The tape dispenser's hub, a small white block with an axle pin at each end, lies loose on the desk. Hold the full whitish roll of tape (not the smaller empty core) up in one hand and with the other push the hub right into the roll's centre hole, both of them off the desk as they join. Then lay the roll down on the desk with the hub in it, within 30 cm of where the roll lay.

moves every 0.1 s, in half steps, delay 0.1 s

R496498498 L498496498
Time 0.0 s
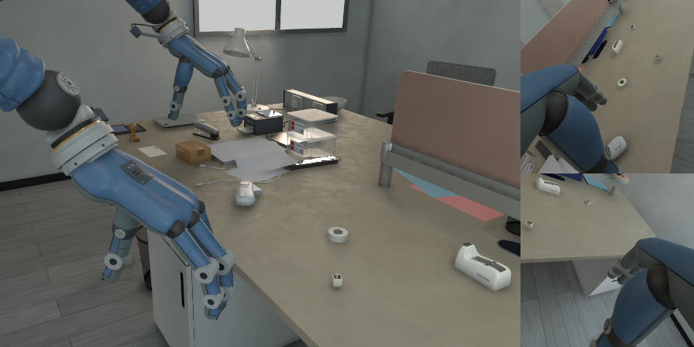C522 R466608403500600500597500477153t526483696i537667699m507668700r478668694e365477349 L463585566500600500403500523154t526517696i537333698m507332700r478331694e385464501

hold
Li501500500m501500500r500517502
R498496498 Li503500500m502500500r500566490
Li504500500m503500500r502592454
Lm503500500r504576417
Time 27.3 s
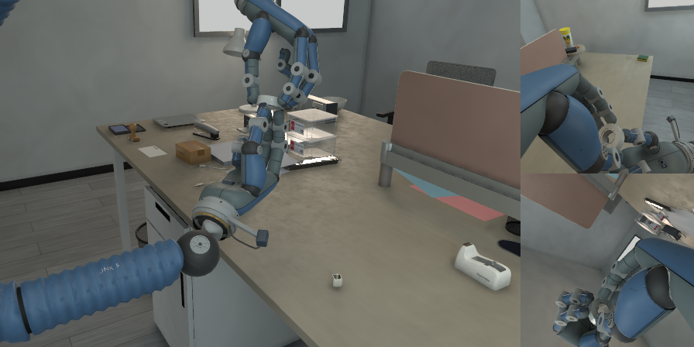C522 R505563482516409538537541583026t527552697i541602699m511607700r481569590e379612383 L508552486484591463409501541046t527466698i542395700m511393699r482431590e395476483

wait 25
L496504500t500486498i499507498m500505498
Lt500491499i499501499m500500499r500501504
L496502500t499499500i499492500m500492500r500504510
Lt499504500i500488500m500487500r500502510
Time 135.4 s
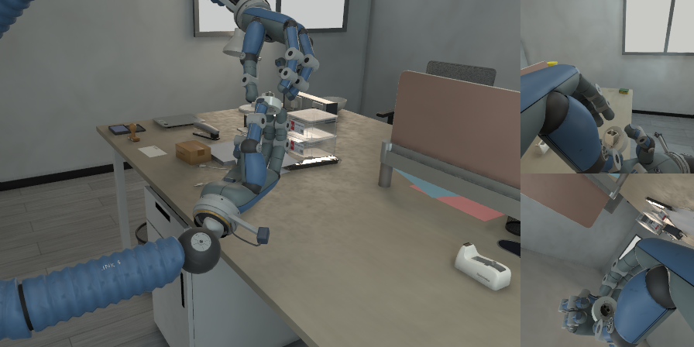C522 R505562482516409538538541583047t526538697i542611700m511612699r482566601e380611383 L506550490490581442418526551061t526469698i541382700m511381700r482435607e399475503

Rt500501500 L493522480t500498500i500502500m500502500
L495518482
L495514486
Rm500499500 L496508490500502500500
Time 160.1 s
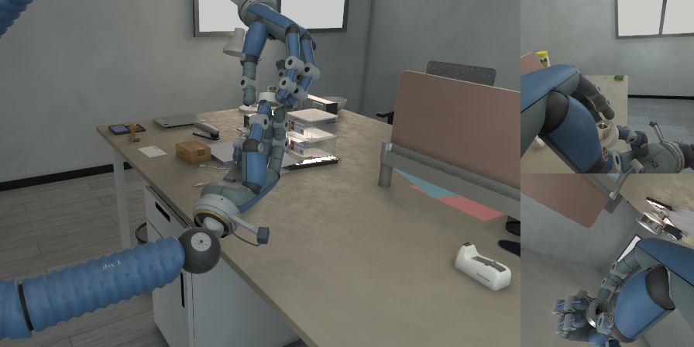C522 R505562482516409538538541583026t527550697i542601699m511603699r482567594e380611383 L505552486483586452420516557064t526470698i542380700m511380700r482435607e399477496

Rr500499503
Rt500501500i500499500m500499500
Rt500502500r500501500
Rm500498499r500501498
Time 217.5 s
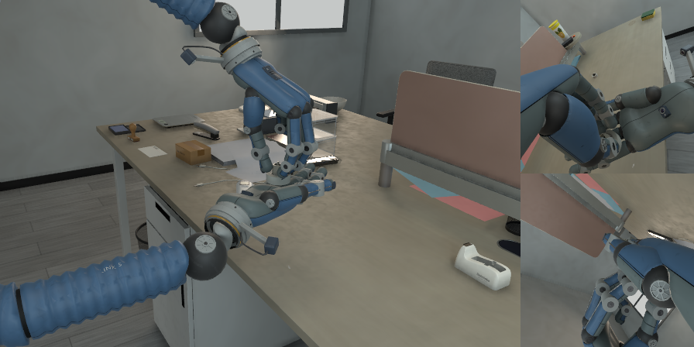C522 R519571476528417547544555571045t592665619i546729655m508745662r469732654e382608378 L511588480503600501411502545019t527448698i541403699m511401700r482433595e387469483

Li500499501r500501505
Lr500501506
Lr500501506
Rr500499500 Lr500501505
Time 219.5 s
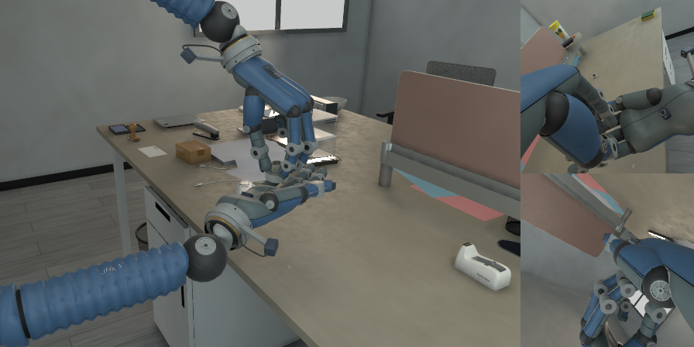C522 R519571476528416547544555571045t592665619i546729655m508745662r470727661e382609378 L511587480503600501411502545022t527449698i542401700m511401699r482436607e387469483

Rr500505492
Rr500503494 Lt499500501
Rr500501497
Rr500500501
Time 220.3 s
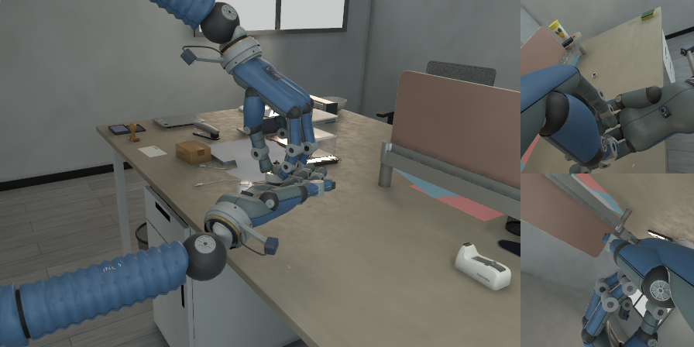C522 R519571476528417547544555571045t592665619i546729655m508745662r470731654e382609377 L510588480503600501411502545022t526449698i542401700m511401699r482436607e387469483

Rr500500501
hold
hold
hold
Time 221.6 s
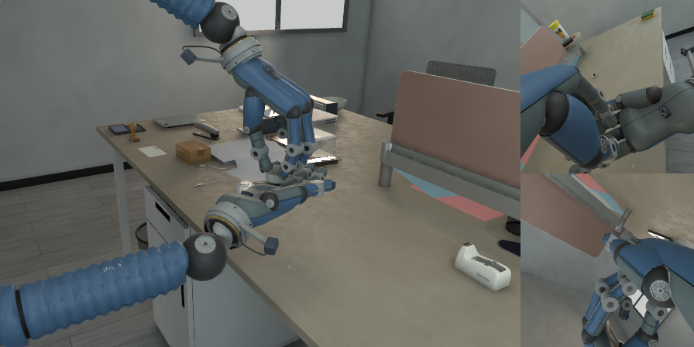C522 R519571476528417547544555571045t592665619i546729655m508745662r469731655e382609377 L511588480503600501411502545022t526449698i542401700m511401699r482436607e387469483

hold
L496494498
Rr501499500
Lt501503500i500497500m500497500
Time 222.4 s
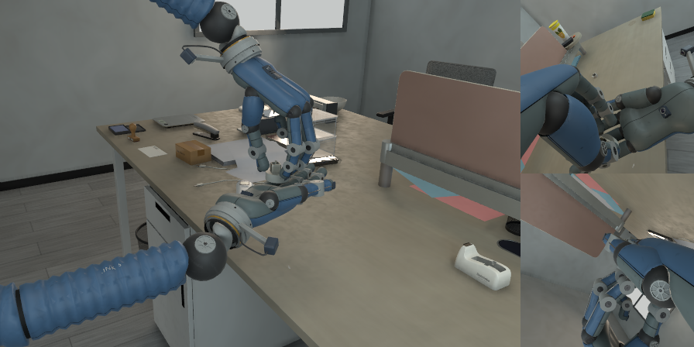C522 R519571476528417547544555571045t592665619i546729655m508745662r470731655e382609377 L510588480503600501411502545033t527455698i542396700m511396699r482436607e387469483

L500494510498500504500
L501492518498500506500
L501494522
L499494520500518502500
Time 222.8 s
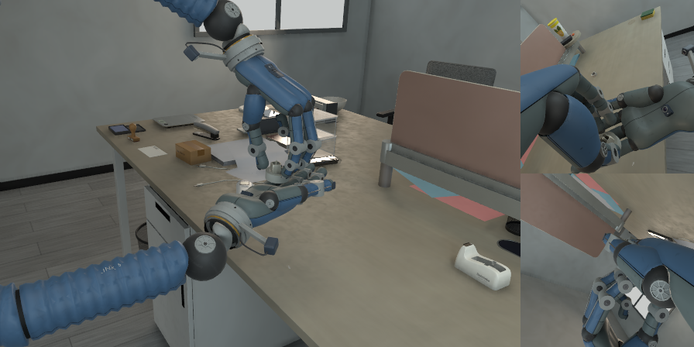C522 R519571476528417547544555571045t592665619i546729655m508745662r470731655e382609377 L511587482500600501411500545038t526457698i542394700m511393700r482436607e388470483

L498494510500552500500e554524586
L496496502500584500500e578544616
L498496500498604500500
L498498500498610500500t500499500i499502500m500501500
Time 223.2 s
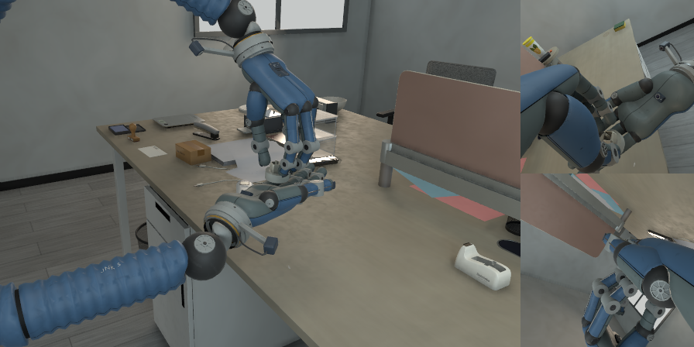C522 R519570476529417547544555571045t592665619i546729655m508745662r470731655e382608377 L511587483500600502429499570038t526457698i542393700m511393700r482436607e393471493

L498498500498608500500t500495499i499503499m500502499r500499497
L496496502498590500500t500499500i500501500m500501500r500499500
L494496502498556502500t500497500i500502500m500501500r500500498
Lt500497500i500502500m500502500r500500495
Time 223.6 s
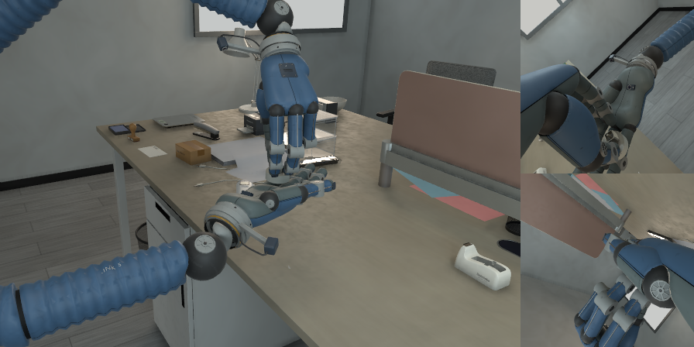C522 R519571476529417547543555571045t592665619i546729655m508745662r470731655e382609377 L511587483501600502480499598034t527455697i542395700m511394699r482435605e407484507

Lt500500501i500501500m500501500r500501501
L496496498498500500500i500499500
Lr500500504
hold
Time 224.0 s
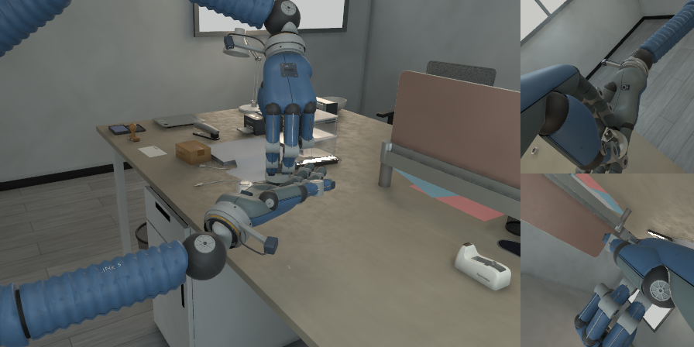C522 R519570476528417547544555571045t592665619i546729655m508745662r470731655e382609377 L511587484500600501486499599033t526455698i542396700m511395699r482436606e410488509

hold
R496494498 L496496498
hold
hold
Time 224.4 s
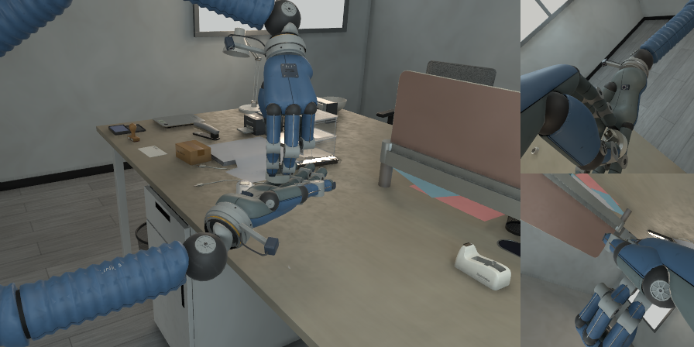C522 R519571476528417547544555571045t592665619i546729655m508745662r470731655e382609377 L511587484500600500486500599033t526455698i541396700m511395699r482435606e410488509

hold
hold
hold
hold
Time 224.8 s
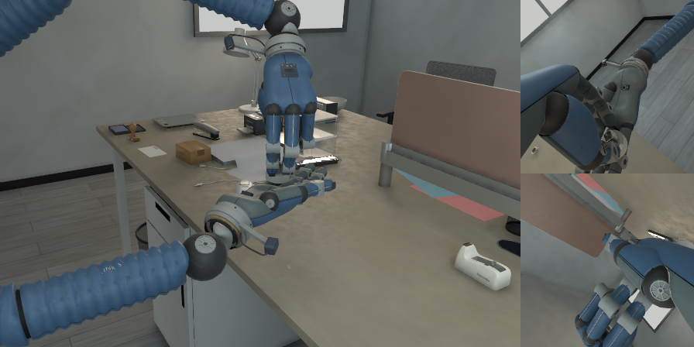C522 R519571476528417547544555571045t592665619i546729655m508745662r470731655e382609377 L511587484500600500486500599033t526455698i541396700m511395699r482435606e410488509

Rr500500499
Rr500500499
Rr500500499
hold
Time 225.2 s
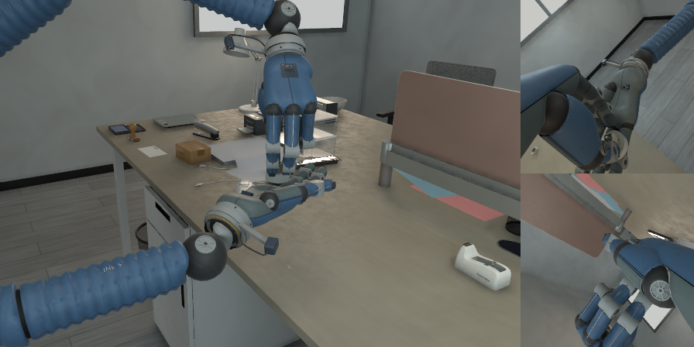C522 R519571476528417547544555571045t592665619i546729655m508745662r470731655e382609377 L511587484500600500486500599033t526455698i541396700m511395699r482435606e410488509

Rr500500501
hold
Rr500500501 L496496498500496500500t500497499i500501500e514520507
L494496498500486500500t500494499i500502500m500501500r500500498e504506504
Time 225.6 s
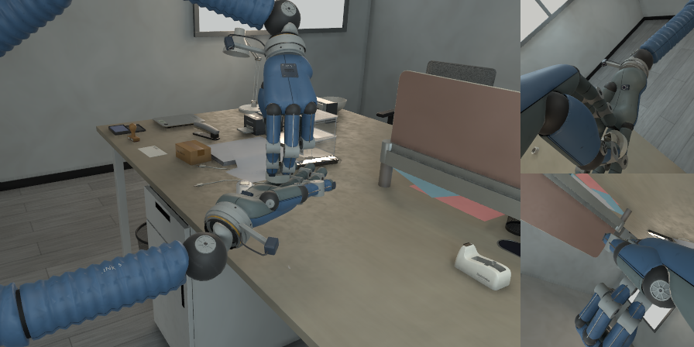C522 R519571476528417547544555571045t592665619i546729655m508745662r470731655e382609377 L511587484500600500486500599033t526455698i541396700m511395699r482435606e410488509

L494496498500476500500t500495500i500505500m500504500r499500500
L492494498500470500500r500500501
L494494498500472498500t500501500i500501500m499500500r500500501
Rr500500499 L494494498500482498500t500496499i500502500m500502500r500500498
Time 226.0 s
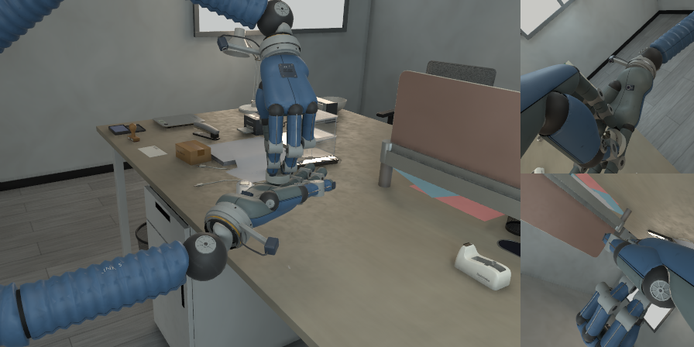C522 R519571476528417547544555571045t592665619i546729655m508745662r470732655e382609377 L510587484499600500473500596024t526450698i541401700m511399699r482435606e407485509

Lt500499500i500501500r500500501
Rr500500499 L496496498r500500501
Lt500497500i500505500m500504500r500500501
Rr500500501 Lt500496500m500504500
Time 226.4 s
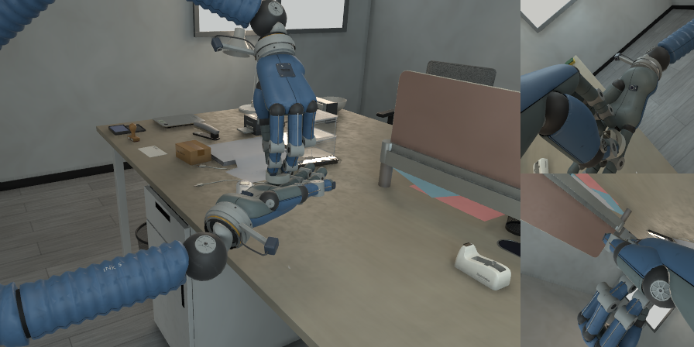C522 R519571476528417547544555571045t592665619i546729655m508745662r470731655e382608378 L510587484500600500468500595022t526449698i541402700m511401699r482435607e405482508

Lt500496500i500505500m500505500
Lt500501500m499500500
Rr500499500 Lt500497499i500503499m500502499r500500499
Rr500500499 Lt500493498i499504499m500503499r500500495
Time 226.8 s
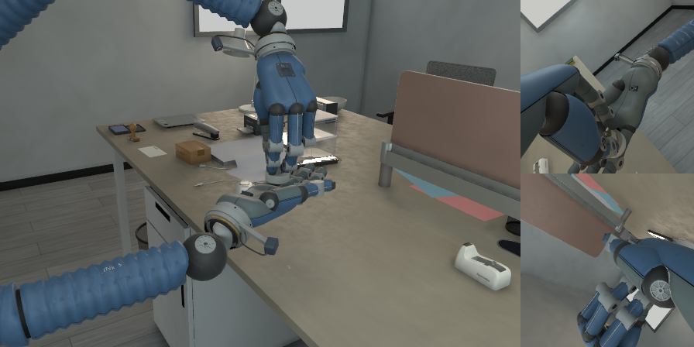C522 R519571476528417547544555571045t592665619i546729655m508745662r470732655e382609377 L510587484500600500468500595016t527447698i542406700m511404700r482435607e405482508

Rr500500499
Lt500495499r500500495
Rr500500501 Li500503499r500500495
Lr500499495
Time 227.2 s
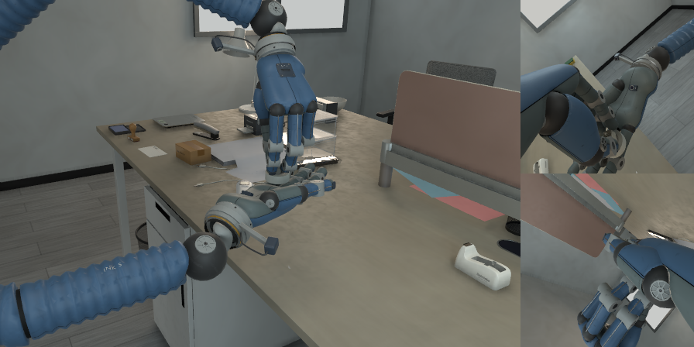C522 R519571476528417547544555571045t592665619i546729655m508745662r470731655e382608378 L510587484500600500468500595015t526446698i541407700m511405699r482435601e405482508

Lr500499496
hold
Lt500494499r500498498
Lr500498498
Rr500500499
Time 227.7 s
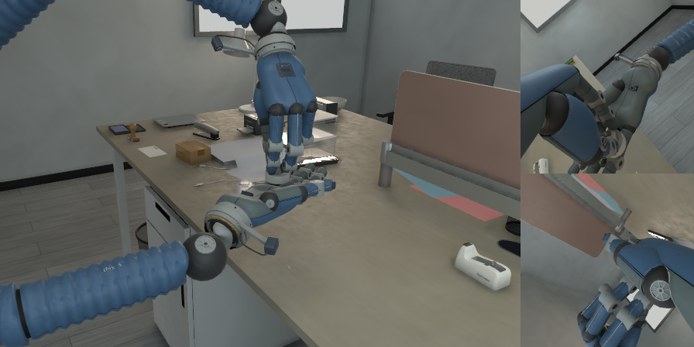C522 R519571476528417547544555571045t592665619i546729655m508745662r470732655e382608378 L510587484500600500468500595014t526446698i542407700m511405699r481433595e405482508

Li499503499m500503499r500500499
Rr500499500 Lt500494498r500500499
Rr500500501 Li499504499
Lr500500499
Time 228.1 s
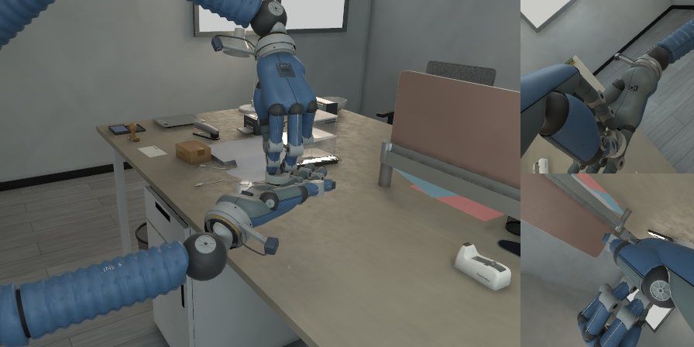C522 R519571476528417547544555571045t592665619i546729655m508745662r470731655e382608377 L510587484500600500468500595014t526446698i542407700m511405699r481432593e405482508

hold
Rr500500499 Lt500493499r500499499
Rr500499500
Lr500499499
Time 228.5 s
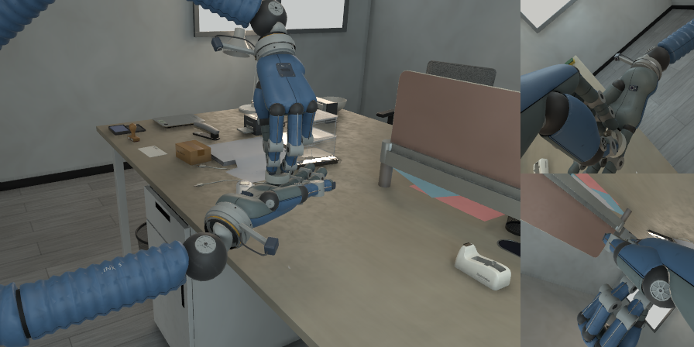C522 R519571476528417547544555571045t592665619i546729655m508745662r470731655e382609378 L510587484500600500468500595014t526446698i542407700m511405699r481432592e405482508

Lt501492498m500504499r500500499
Rr500500501
Li500505499r500500499
L496494498
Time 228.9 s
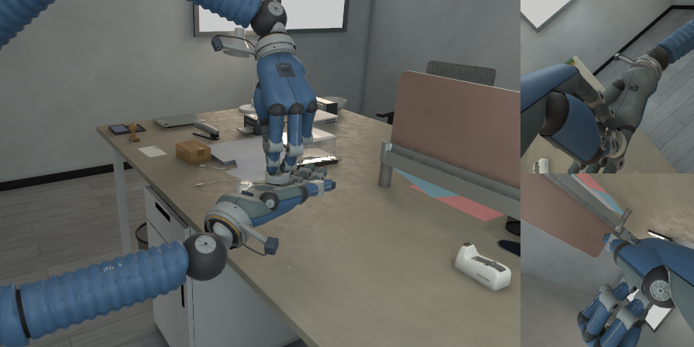C522 R519571476528417547544555571045t592665619i546729655m508745662r469731655e382608377 L510587484500600500468500595014t527446698i542407700m511405700r481432591e405482508

L496492498502500500500
Rr499500500 L496492498504500498500
Rr500500499 L496492496506490496500
L496492496506462496500e476476469
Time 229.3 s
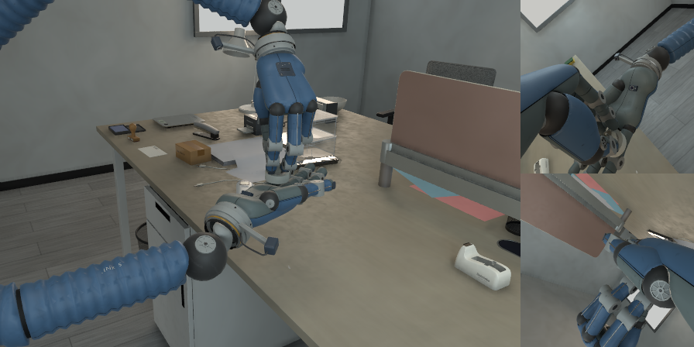C522 R519571476528417547544555571045t592665619i546729655m508745662r469731656e382609378 L510586484500600501468499595013t527446698i543408700m511405700r481431591e404481507

L496492496504430496500
L494492498502410496500
L496494500500412494500
Rr500499501 L496494504500440496500
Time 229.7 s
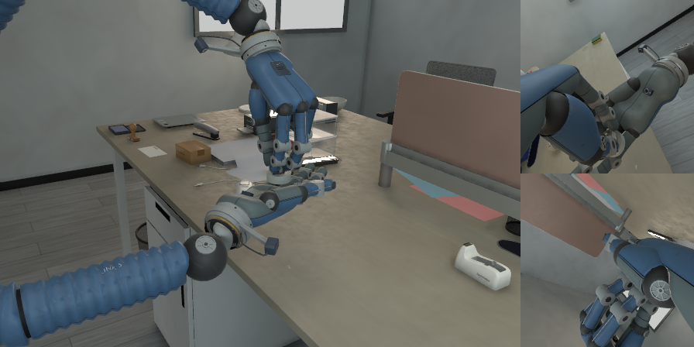C522 R519571476528416547544555571045t592665619i546729655m508745662r469731654e382608378 L510586483501600503435498576013t527445698i542408700m511405700r481431591e396473499

Rr500499501 L500496506
Rr500499502 L502496506502490498500
Rr500500501 L502498506
hold
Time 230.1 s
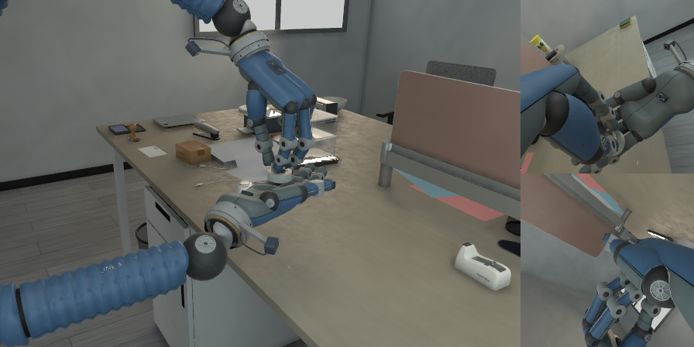C522 R519571476528417547544555571045t592665619i546729655m508745662r469731655e382608378 L511586485502600503421500561012t527445698i542409700m511405700r481431591e391470492

Rr500500499
Lt500494499i499503499
L496496498500500500500r500501502
hold
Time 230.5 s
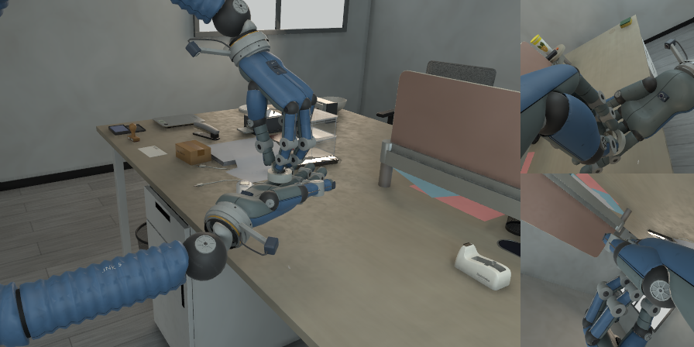C522 R519570476528417547544555571045t592665619i546729655m508745662r470731655e382608378 L511586485502600503421500561012t527445698i542409700m511405700r481431591e391470491

Lr500501502
Rr500500501
hold
hold
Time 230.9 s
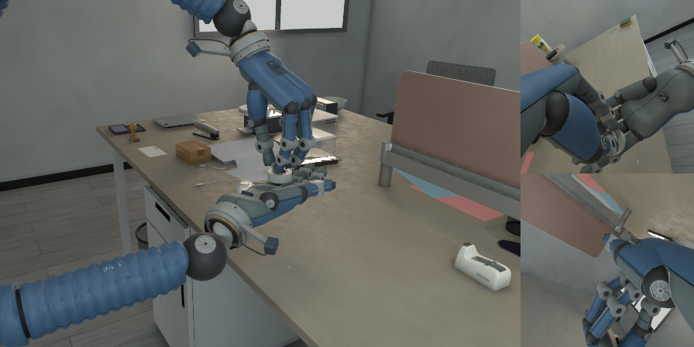C522 R519571476528417547544555571045t592665619i546729655m508745662r469731655e382608378 L511586485502600503421500561012t527445699i542409700m511405700r482433593e391470491

hold
L498496498
hold
hold
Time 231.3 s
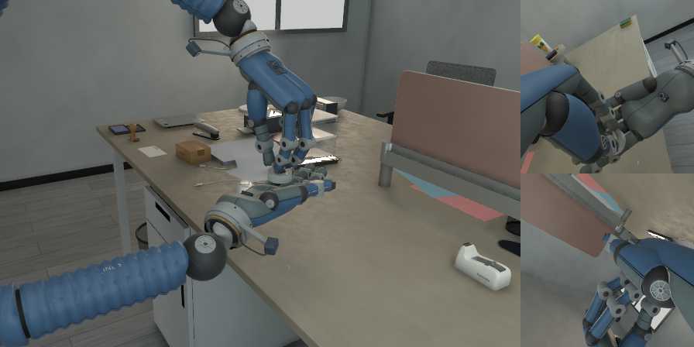C522 R519571476528417547544555571045t592665619i546729655m508745662r469731655e382608378 L511586485502600503421500561012t527445699i542409700m511405700r482433593e391470491

L496496498
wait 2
L496494498
L498492498t500495498i499502499m500502499r500500502
L504492502494498504500r500501503e529524515
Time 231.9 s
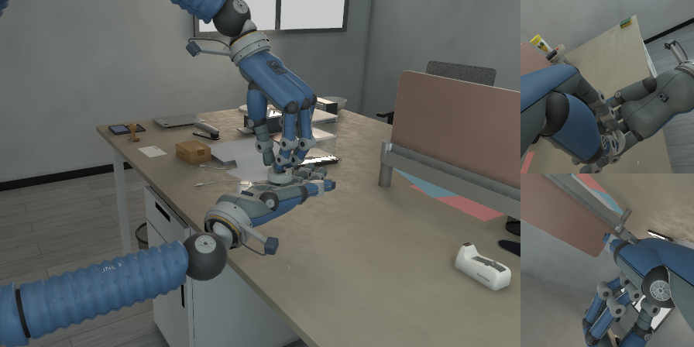C522 R519571476528417547544555571045t592665619i546729655m508745662r470731656e382608378 L511586485502600503421500561012t527445699i542409700m511405700r482433593e391470491

L508492506490498508500e541532526
L510496508488498511500r500501502
L508498508488498509500
hold
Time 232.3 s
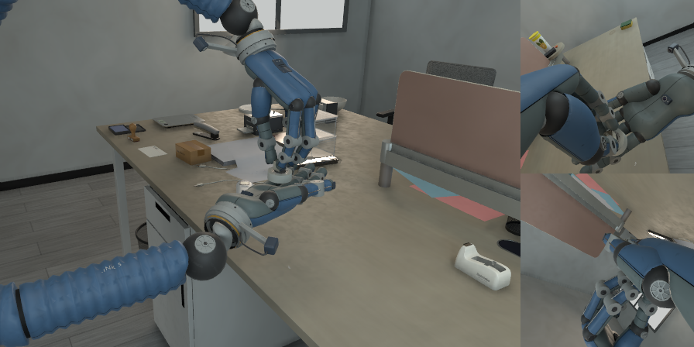C522 R519571476529417547544555571045t592665619i546729655m508745662r470731656e382608378 L513585485497600498420499561012t527445698i542408700m511405700r482434597e393471494

hold
L496496498
L496500498t500496499r500500501
L496502498
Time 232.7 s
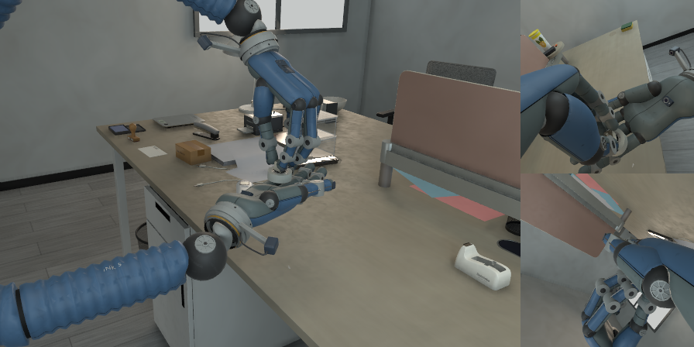C522 R519570476528417547544555571045t592665619i546729655m508745662r470731656e382608377 L513585486496600496420499560012t527445698i542408700m511405700r482434597e395473496

L498504498r500500501
Lr500500501
hold
L496498498
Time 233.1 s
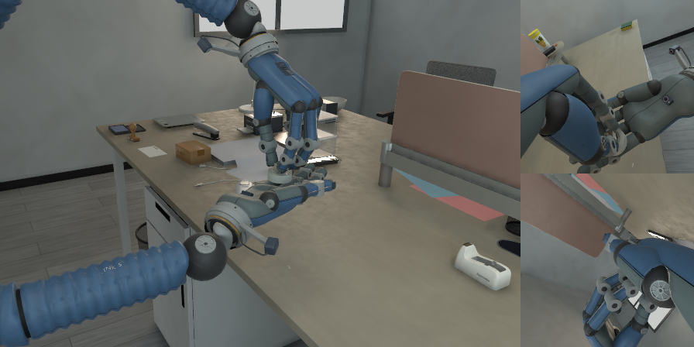C522 R519571476528417547544555571045t592665619i546729655m508745662r470731656e382608378 L513587486496600496420499560012t527445698i542408700m511405700r482434598e395473496

hold
hold
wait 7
L496496496
L496496494498500498500
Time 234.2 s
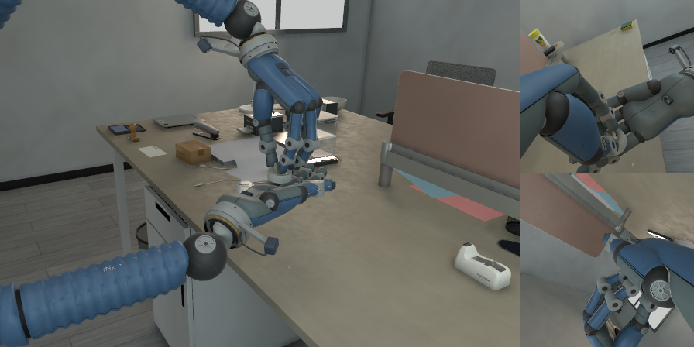C522 R519571476528417547544555571045t592665619i546729655m508745662r470731656e382608378 L513587486496600496420499560012t527445698i542408700m511405700r482434598e395473496

L494498490
L494498490496500496500
L493498488496500496500
L494498490496500496500
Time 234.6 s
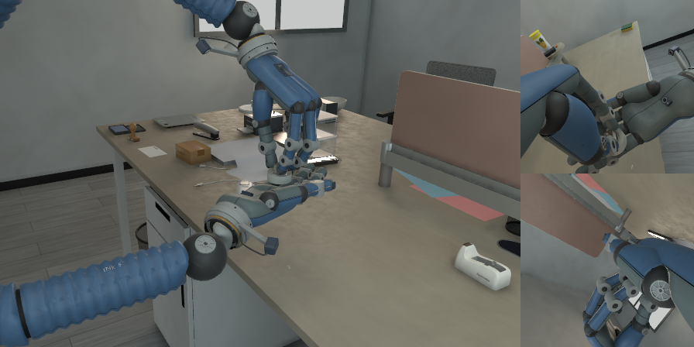C522 R519571476528417547544555571045t592665619i546729655m508745662r470731656e382608378 L513587484497600495420501560012t527445698i542408700m511405700r482434598e395472497

L494498490496500496500
Rr500500499 L494498490
hold
L496500496498500500500
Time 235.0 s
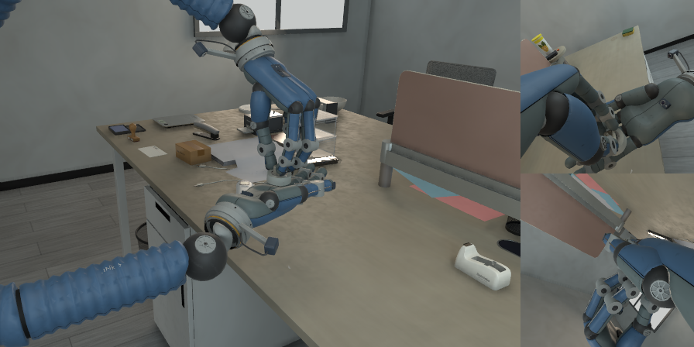C522 R519571476528417547544555571045t592665619i546729655m508745662r470731656e382608377 L512587483499600492420504560012t527445698i542408700m511405700r482434598e394471499

Rr500499501
Rr500500501
hold
Rr500500501
